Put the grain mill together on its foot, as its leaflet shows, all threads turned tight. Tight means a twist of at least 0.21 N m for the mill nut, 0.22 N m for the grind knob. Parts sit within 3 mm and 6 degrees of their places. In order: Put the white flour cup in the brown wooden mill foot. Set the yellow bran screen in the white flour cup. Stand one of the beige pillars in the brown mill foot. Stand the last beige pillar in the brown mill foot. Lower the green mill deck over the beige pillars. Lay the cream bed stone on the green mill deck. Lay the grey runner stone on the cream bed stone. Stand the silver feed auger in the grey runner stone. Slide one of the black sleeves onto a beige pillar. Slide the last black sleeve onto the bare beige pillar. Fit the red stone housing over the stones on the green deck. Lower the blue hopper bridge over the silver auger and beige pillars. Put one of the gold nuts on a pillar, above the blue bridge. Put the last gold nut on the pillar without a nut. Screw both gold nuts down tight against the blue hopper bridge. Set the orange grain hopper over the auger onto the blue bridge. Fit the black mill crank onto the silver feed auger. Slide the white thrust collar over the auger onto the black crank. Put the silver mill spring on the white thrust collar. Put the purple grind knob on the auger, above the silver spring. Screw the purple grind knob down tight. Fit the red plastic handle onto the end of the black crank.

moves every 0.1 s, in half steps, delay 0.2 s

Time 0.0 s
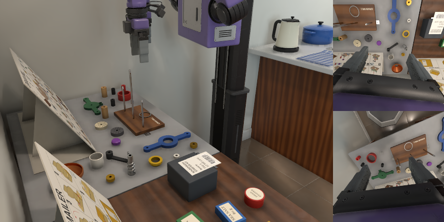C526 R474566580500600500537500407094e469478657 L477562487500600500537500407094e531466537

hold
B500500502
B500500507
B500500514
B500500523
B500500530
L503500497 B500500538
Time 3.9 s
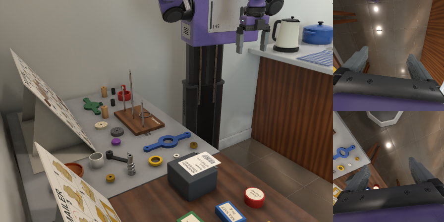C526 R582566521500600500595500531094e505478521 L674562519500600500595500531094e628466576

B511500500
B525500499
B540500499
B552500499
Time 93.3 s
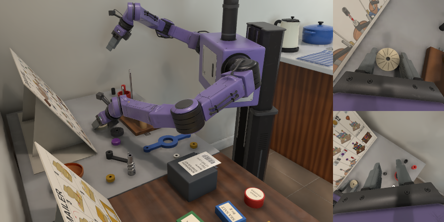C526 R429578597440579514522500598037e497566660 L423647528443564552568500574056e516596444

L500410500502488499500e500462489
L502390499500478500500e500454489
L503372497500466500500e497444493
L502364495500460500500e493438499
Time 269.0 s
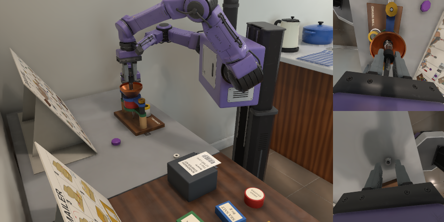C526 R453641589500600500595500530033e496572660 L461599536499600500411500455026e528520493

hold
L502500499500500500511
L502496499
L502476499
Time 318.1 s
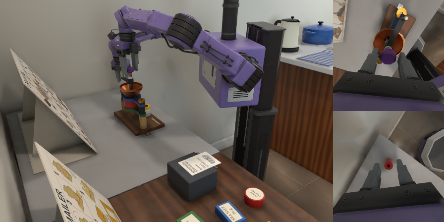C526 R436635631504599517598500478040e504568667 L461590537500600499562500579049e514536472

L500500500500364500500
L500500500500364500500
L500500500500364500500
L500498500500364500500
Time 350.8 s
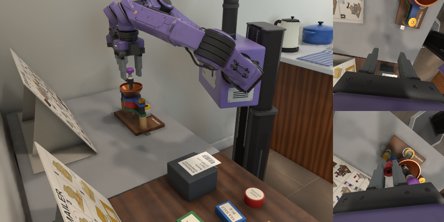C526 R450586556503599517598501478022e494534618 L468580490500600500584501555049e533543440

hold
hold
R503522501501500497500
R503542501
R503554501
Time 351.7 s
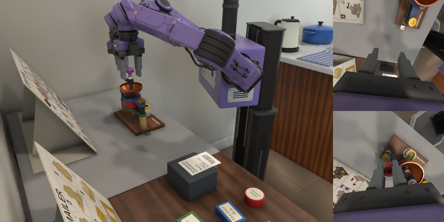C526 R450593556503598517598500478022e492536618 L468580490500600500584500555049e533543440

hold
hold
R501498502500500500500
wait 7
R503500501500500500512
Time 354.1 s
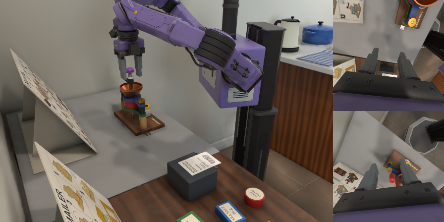C526 R456572578504598517598500478053e504529635 L468580491500600500584501555049e533543440

hold
hold
hold
hold
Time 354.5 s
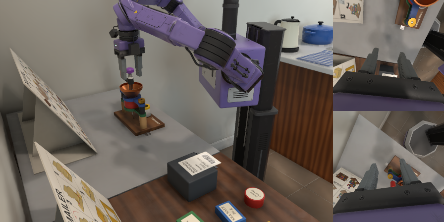C526 R458572585505598517598499478053e507529642 L468580491500600500584501555049e533543440

hold
hold
hold
hold
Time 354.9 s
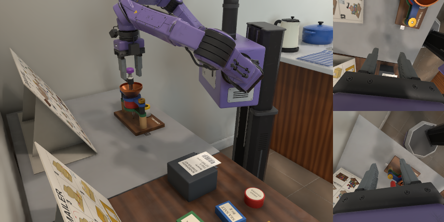C526 R458572585505598517598499478053e506529641 L468580491500600499584501555049e533543440

hold
hold
hold
hold
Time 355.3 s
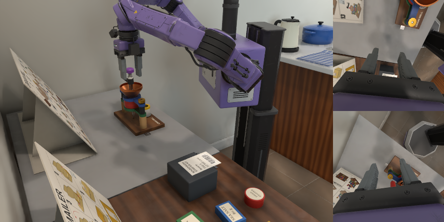C526 R458572585505598517598499478053e506529641 L468580491500600499584501555049e533543440

done
